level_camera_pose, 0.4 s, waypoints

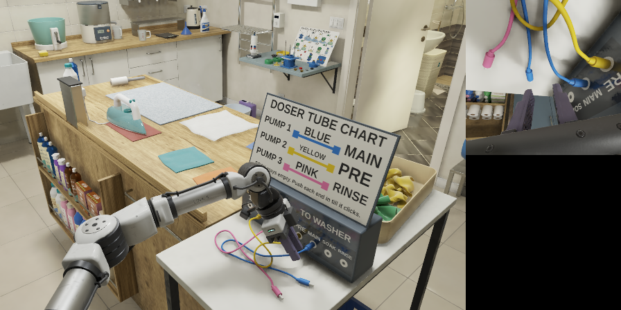R 158 658 766, 49 86 -15, 30 0 95, 30. Camera 736, 0 45 89, 100 0 0
R539664442549586485530500595030

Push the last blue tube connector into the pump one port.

R544667435545586476546501589030
